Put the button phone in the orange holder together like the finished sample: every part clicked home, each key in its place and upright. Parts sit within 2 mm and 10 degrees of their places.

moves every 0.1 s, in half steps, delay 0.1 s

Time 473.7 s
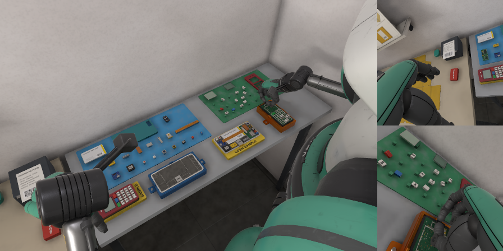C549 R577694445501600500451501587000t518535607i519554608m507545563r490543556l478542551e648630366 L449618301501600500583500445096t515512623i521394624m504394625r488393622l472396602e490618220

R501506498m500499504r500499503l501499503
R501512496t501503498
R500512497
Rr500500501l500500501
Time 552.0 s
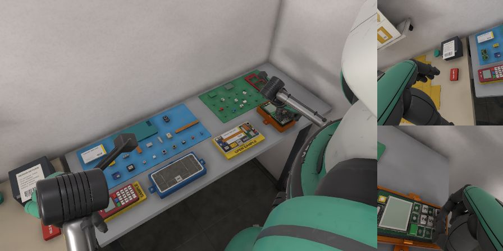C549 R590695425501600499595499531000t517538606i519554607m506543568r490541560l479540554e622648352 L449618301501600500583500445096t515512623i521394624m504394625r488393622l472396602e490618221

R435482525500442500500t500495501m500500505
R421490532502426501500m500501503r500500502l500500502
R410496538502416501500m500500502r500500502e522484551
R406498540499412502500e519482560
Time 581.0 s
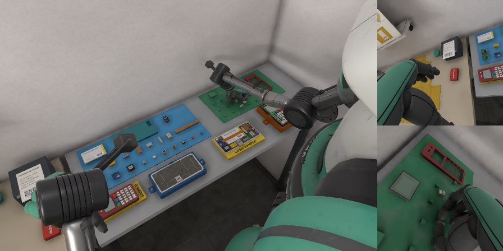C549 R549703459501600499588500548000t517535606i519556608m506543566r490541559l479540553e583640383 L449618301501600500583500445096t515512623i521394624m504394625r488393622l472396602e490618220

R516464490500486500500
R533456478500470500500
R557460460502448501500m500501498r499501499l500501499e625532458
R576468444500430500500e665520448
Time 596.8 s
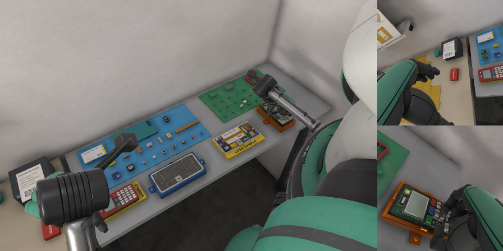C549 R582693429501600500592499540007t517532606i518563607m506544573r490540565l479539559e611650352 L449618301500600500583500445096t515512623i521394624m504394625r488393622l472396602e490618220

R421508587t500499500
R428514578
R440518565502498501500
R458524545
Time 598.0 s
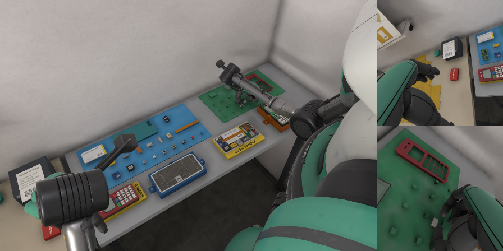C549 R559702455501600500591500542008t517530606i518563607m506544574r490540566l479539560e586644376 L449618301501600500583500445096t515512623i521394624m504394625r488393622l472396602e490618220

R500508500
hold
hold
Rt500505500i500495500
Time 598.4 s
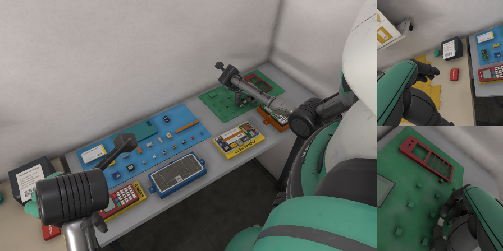C549 R558704455501600500591500542008t517530606i518563607m506544574r490540566l479539560e586644377 L449618301501600500583500445096t515512623i521394624m504394625r488393622l472396602e490618220

hold
hold
Rt500501500i500498500
Rt500499499i500498499
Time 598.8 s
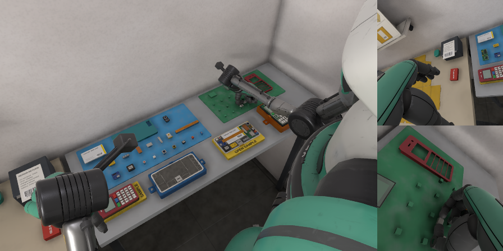C549 R558704455501600500591500542003t517534607i518560608m506544574r490540566l479539560e586644377 L449618301501600500583500445096t515512623i521394624m504394625r488393622l472396602e490618220

Rt501502498i501496498m500500497r500500497l500500498
hold
Ri501496499m500500497l501500497
Rt500504499m500500497r500500497l501500497
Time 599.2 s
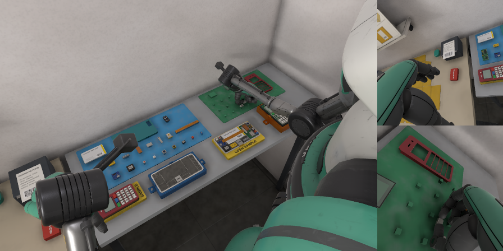C549 R558704455501600500591500542003t518533606i519559607m506544571r490540563l479539558e586644377 L449618301501600500583500445096t515512623i521394624m504394625r488393622l472396602e490618220

Ri501495498m500500497
Rt500505498m500500497r500500497l500500498
R500496500i500495497m500500497r500500497l500500498
R501486498
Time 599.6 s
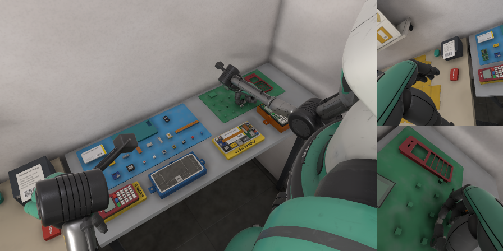C549 R558704455501600500591500542003t518534606i519558608m506544567r491540560l479539555e586644377 L449618301501600500583500445096t515512623i521394624m504394625r488393622l472396602e490618220

R500480503500490500500m500500497r500501497l500501498
R501480508500470500500
R502484513500448500500e558512495
R504490517500430500500i501495498m500501498r499501499l500501499
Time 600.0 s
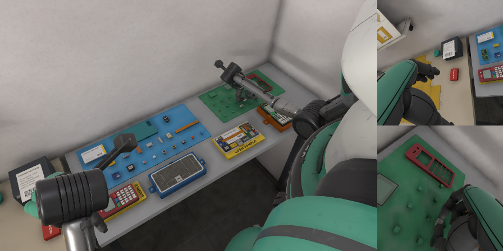C549 R558700456501600500584500555003t518533606i518558608m506544565r491541557l479540553e589645376 L449618301501600500583500445096t515512623i521394624m504394625r488393622l472396602e490618220

R503494521500418500500
R500494521502410501500
R501496520502408501500r500501499l500501499
R503500521500408500500e595474519
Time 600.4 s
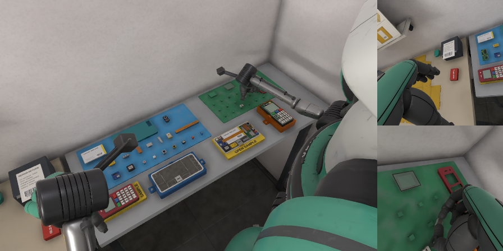C549 R559699461501600500528500596003t518533606i518558608m506545563r490542557l478541552e611645376 L449618301501600500583500445096t515512623i521394624m504394625r488393622l472396602e490618220

R501502523499406502500
R501502523500406503500
R501504520500412503500
R501508517500424503500
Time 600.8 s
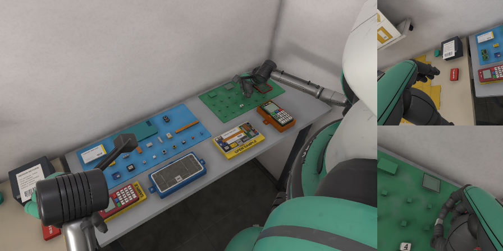C549 R559700466501600500461501592003t518533606i518558608m506545563r490542556l478542551e627636384 L449618301501600500583500445096t515512623i521394624m504394625r488393622l472396602e490618220

R501508517500440503500
R502510515500456503500
R502512510499472502500
R502512504500488500500
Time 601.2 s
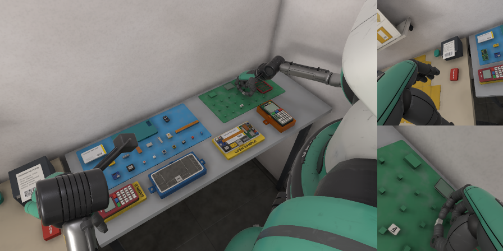C549 R559702468501600500433500575003t518533606i518558608m506545563r490542556l478542551e631629392 L449618301501600500583500445096t515512623i521394624m504394625r488393622l472396602e490618220

R502510501
R500508500
R500504500t500503499i500497499
Rt501500500i500499500
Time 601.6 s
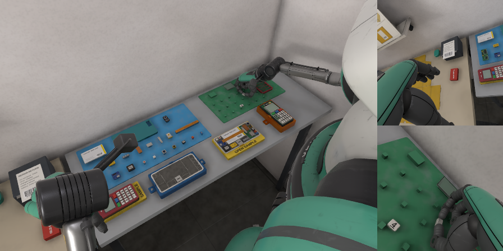C549 R559703469501600500431500573003t518534606i518558608m506545563r490542556l478542551e630628393 L449618301501600500583500445096t515512623i521394624m504394625r488393622l472396602e490618220

Rt500499500i500501500
Rt500498500i500502500
Rt500497501i500503500
Rt500497500i500503500
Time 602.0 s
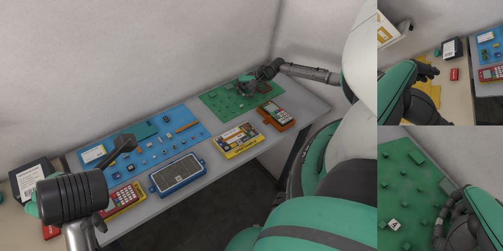C549 R559704469501600500431500573005t518532606i518560608m506545563r490542556l478542551e630628393 L449618301501600500583500445096t515512623i521394624m504394625r488393622l472396602e490618220

Rt500499500i500503500m500499502r500499502l500499501
Rm500499506r500499504l501498503
Rm500498507l501498506
Rm500499507r500499507
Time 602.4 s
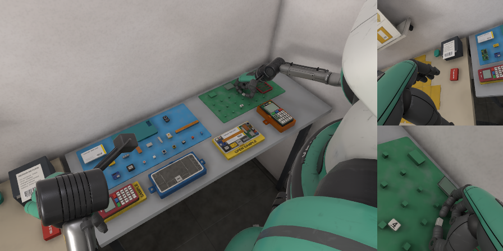C549 R559704469501600500432500573008t518530606i518563608m506544567r490541559l478540553e630628393 L449618301501600500583500445096t515512623i521394624m504394625r488393622l472396602e490618220

Rm500500505r500499505
Rm500501504r500499504l500500502
Rr500500502l500500502
R500494500t499499500i499502500r500500502
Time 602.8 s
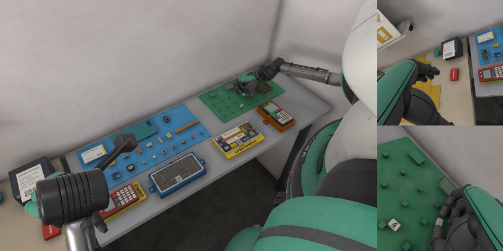C549 R559704469501600500432500573008t518531606i518563608m506543573r490540564l479540558e630628393 L449618301501600500583500445096t515512623i521394624m504394625r488393622l472396602e490618220

R500482500
R498476496500510500500t500501500i500499500
R498480487500528500500l500499501
R497484479500548500500
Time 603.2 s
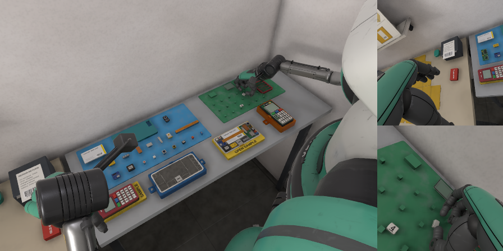C549 R559700468500600500439500579008t517531607i518563608m506544574r490540566l479539559e631629391 L449618301501600500583500445096t515512623i521394624m504394625r488393622l472396602e490618220

R496486475500566500500
R495490472500578500500
R494492471500584500500
R494496468500586497500e428546458
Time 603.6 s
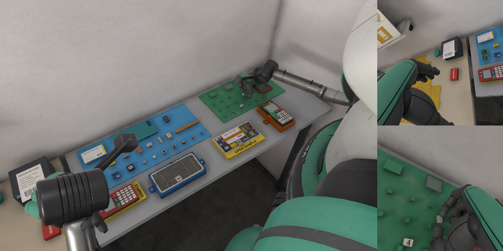C549 R558698462500600500480500598007t518531606i518563608m506544574r490540566l478539560e626638381 L449618301501600500583500445096t515512623i521394624m504394625r488393622l472396602e490618220

R492498466500586497500e420536470
R491500465498588499500e413528474
R491500465498588499500e407518482
R492502466498580499500
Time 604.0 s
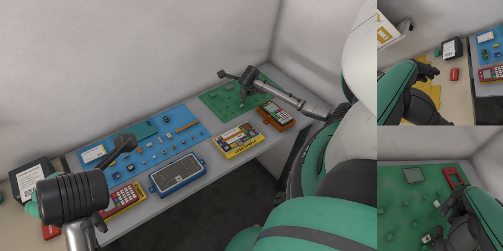C549 R557698455500600500543501590007t518531606i518563608m506544574r490540566l478539560e610646373 L449618301500600500583500445096t515512623i521394624m504394625r488393622l472396602e490618220

R491504471497570497500
R494506476497558497500e448494513
R495508482498544499500e470492519
R498506490498526499500
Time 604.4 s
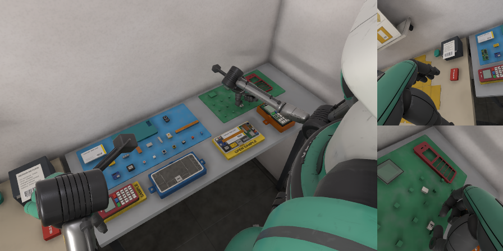C549 R556698449500600499581500559007t518531606i518563608m506544574r490540566l478539560e595647373 L449618301501600500583500445096t515512623i521394624m504394625r488393622l472396602e490618220

R497504495498510499500
R498500499
hold
hold
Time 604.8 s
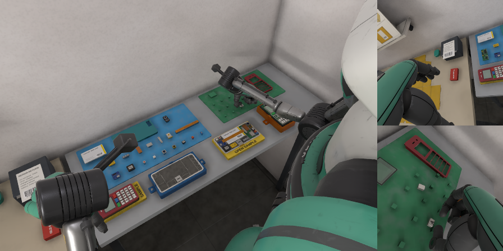C549 R555699448501600499585500553007t518531606i518563608m506544574r490540566l478539560e593646374 L449618301501600500583500445096t515512623i521394624m504394625r488393622l472396602e490618220

R500502503509498505500
R498506506518498510500
R496512505522498511500
R496516505520498510500e529504488
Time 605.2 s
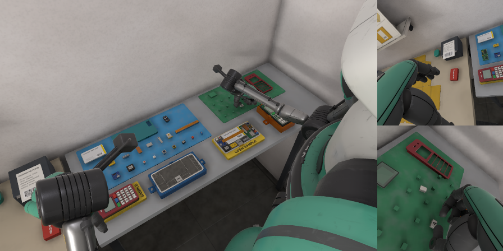C549 R555700450496600507585499553007t518531606i518563608m506544574r490540566l478539560e595647372 L449618301501600500583500445096t515512623i521394624m504394625r488393622l472396602e490618220

R497516503512498508500
R500514503
hold
R500502500
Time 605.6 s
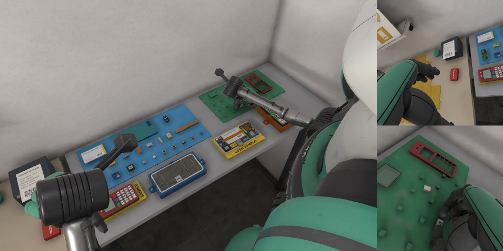C549 R554703450492599514584499554007t518531606i518563608m506544574r490540566l478539560e598648371 L449618301501600500583500445096t515512623i521394624m504394625r488393622l472396602e490618220

Rt500501500i500497500
Rt500504500i500494500
hold
Ri501494500
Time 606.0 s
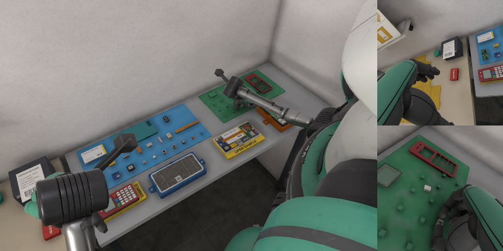C549 R554703450492599514584499554003t518533607i518559608m506544574r490540566l478539560e598648371 L449618301501600500583500445096t515512623i521394624m504394625r488393622l472396602e490618220

Rt500499499i500498499
Rt500501498i501496497m500500499r500500499l501501499
Rt500504497i501495496m500500497r500500497l501500497
hold
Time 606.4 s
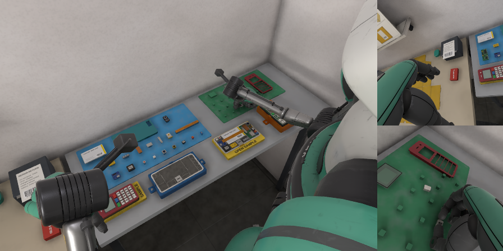C549 R554703450492599514584499554003t518533606i518557608m506544573r490540566l479539559e598648371 L449618301501600500583500445096t515512623i521394624m504394625r488393622l472396602e490618220

Rt501506497i501494497m500500497r500500497l501500497
Rm500500497r500500497l501500497
Rt500505497m500500497r500500497
hold
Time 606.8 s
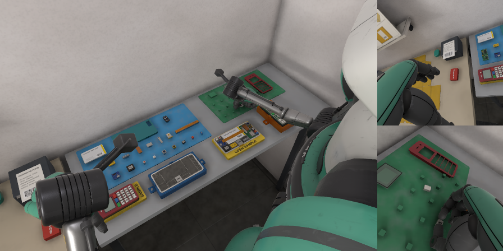C549 R554703450492599514584499554003t518533607i518558608m507544569r490540562l480539555e598648371 L449618301501600500583500445096t515512623i521394624m504394625r488393622l472396602e490618220

Rm500500497r500500497l500500498
R500498500
R500488500
R503478497m500500497r499501498l500501498
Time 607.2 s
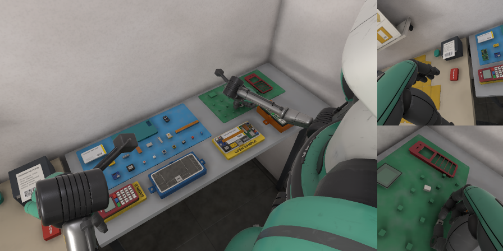C549 R554703450492599514584499554003t518533607i518558608m507544566r491540559l479539553e598648371 L449618301501600500583500445096t515512623i521394624m504394625r488393622l472396602e490618220

R514466491
R527460478497500497500
R550464461494498495500m500501498r500501499l500501499
R569472446491498495500
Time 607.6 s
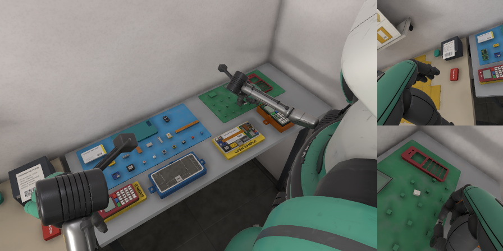C549 R558696447493599513584499555003t518533607i518558608m507544564r490540557l479540552e601648369 L449618301501600500583500445096t515512623i521394624m504394625r488393622l472396602e490618220

R581480438490498494500e574500458
R584490435488498492500r500502499l500501500e575494457
R578498441488498492500e567492455
R568504448490500494500e554490457
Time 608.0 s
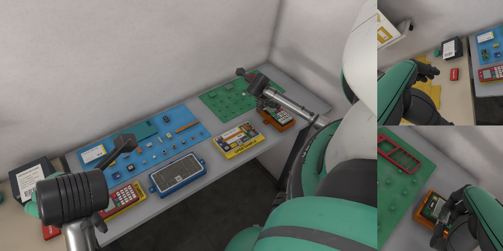C549 R577692432498600504583499556003t518533607i518558608m507545562r490542556l478542551e620648357 L449618301501600500583500445096t515512623i521394624m504394625r488393622l472396602e490618220

R550510461492500493500e539490468
R532512475495500496500e525492477
R516508488e512496489
hold
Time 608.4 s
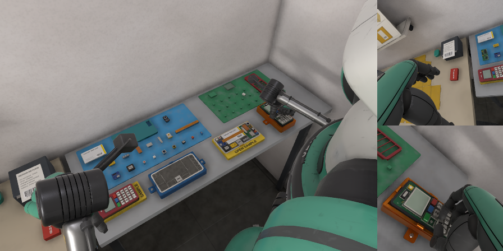C549 R585694426500600501583499556003t518533607i518558608m507545562r490543556l478542551e626646352 L449618301501600500583500445096t515512623i521394624m504394625r488393622l472396602e490618220

R500500500498500499500
hold
R500500500
hold
R500504500500504500500
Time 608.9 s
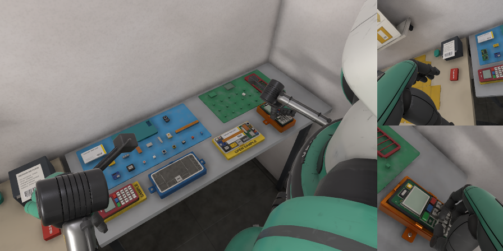C549 R585694426501600500583499556003t518533607i518558608m507545562r490543556l478542551e626646352 L449618301501600500583500445096t515512623i521394624m504394625r488393622l472396602e490618220

R502508501499508502500
R502508501
R500506500500502500500t500504498i501496498
Rt500501499i500498499
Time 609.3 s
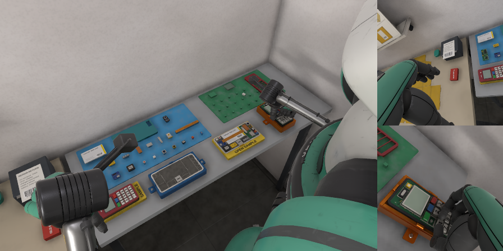C549 R586696426500600500585500553003t518533607i518558608m507545562r490543556l478542551e625647352 L449618301501600500583500445096t515512623i521394624m504394625r488393622l472396602e490618220

Rt500499500i500501500
Rt500498500i500502500
hold
Rt500499500
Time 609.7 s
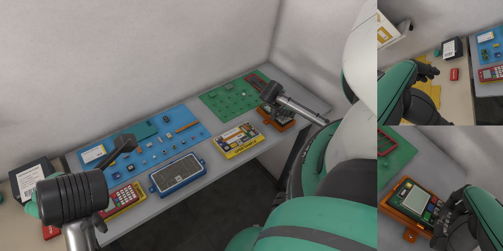C549 R586696426501600500585499553005t518532607i518558608m507545562r490543556l478542551e625647352 L449618301501600500583500445096t515512623i521394624m504394625r488393622l472396602e490618220

Rt500501500
R500496500
R500492500t500503500i500498500m500499512r500498510l501497509
R501494498t500505500i500495500
R503498497t500505500
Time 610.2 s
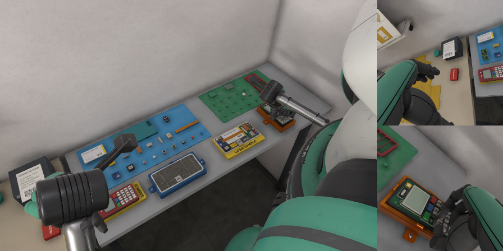C549 R585695426501600500585500553003t518533607i518558608m507543568r490541561l479539555e625647352 L449618301501600500583500445096t515512623i521394624m504394625r488393622l472396602e490618220

R504500495i501495500l500500502
R504500495t500502500i501495500
R503506497t500502500e507498504
R501512498500502500500t500502500e509496511
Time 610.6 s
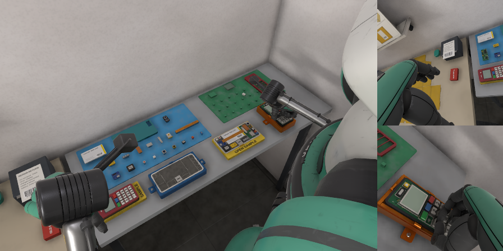C549 R586695425501600500585500553000t518538607i519553608m507544574r490541566l479539560e625646351 L449618301501600500583500445096t515512623i521394624m504394625r488393622l472396602e490618220

R500518500500510500500t500504500e504498517
R501524498500516500500t500504500e492502512
R501530498497512500500
R503534497t500503501
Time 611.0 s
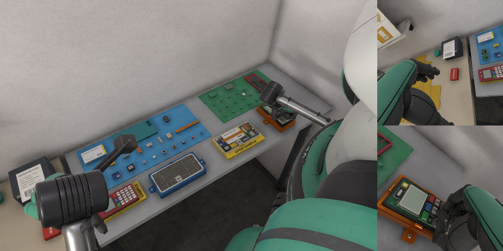C549 R586696425500600502588499548000t517540605i520551607m507544574r490541566l479539560e626646354 L449618300501600500583500445096t515512623i521394624m504394625r488393622l472396602e490618220

R504536498
hold
Rt500497502i499502502
Rt501499501i500500501m500500499l500500499
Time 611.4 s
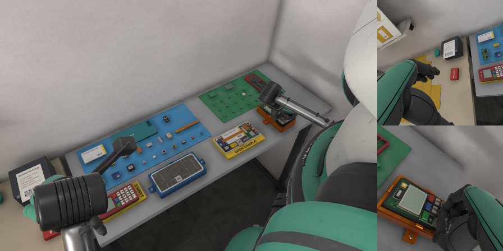C549 R586696425500600502589499546000t517540604i520551606m507544574r490541566l479539560e625646354 L449618300501600501583500445096t515512623i521394624m504394625r488393622l472396602e490618220

R504530498t501501500m500500498r500500499
R503510497t501500502i499501503m500500499
R500488500497496500500t501497503i499506504
R494480516502480501500t500491503i498512503m500500501r500500501l500500501
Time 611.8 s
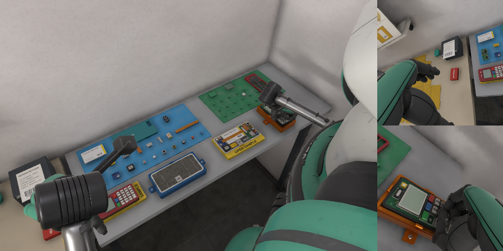C549 R586696425500600501589499546000t518539604i520551606m507544573r490541565l478539559e626646354 L449618301501600500583500445096t515512623i521394624m504394625r488393622l472396602e490618220

R484478534506458505500t500491502i498511501
R475484550509438508500e553472528
R469490563511424512500t500498500e565462536
R462494573511414515500e569454542
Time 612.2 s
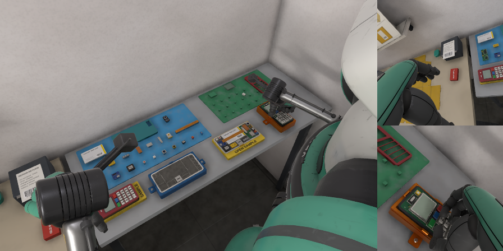C549 R582693433495600504567500574008t518530607i518563608m507544574r490541566l478539560e636641359 L449618301501600500583500445096t515512623i521394624m504394625r488393622l472396602e490618220

R461498578508408518500e567444551
R460502579505406518500e560434568
R459502576504408520500e548424588
R467502564500424518500
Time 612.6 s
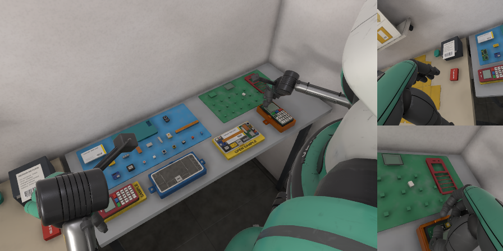C549 R574693447483599502515501599008t518531607i518564608m507544574r490541566l478539560e645632369 L449618301500600500583500445096t515512623i521394624m504394625r488393622l472396602e490618220

R475502550498442514500
R477506541499450513500
R478508537498454511500
R484506536496462510500e469424587
